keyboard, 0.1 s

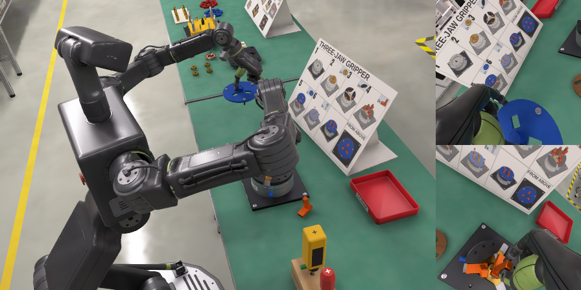R 72 862 1009, -42 90 -8, 88 43 19, 2, tips 15 35 125, 16 59 126, 7 45 62, -10 42 56, -22 41 51. L 7 852 1349, -16 99 2, -97 -17 16, 48, tips 15 -4 125, 15 -90 126, 6 -45 63, -10 -43 56, -22 -42 51. Base. Camera 1003, -8 63 77, 99 12 0

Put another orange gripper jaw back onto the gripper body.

R> x2 L> x15
